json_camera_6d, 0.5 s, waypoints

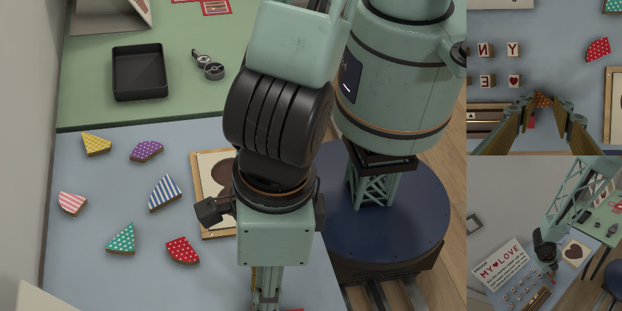R 43 197 762, 0 70 71, -1 -71 70, 40. Base. Camera 1511, 1 -70 -71
{"arm": {"position": [0.043, 0.197, 0.762], "rotation": [-1.000, 0.008, -0.012, -0.014, -0.713, 0.701], "gripper": 0.040}, "base": [0.000, 0.000, 0.000]}

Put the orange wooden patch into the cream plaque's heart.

{"arm": {"position": [0.039, 0.167, 0.759], "rotation": [-0.989, 0.103, -0.109, -0.150, -0.704, 0.694], "gripper": 0.034}, "base": [0.000, 0.000, 0.000]}
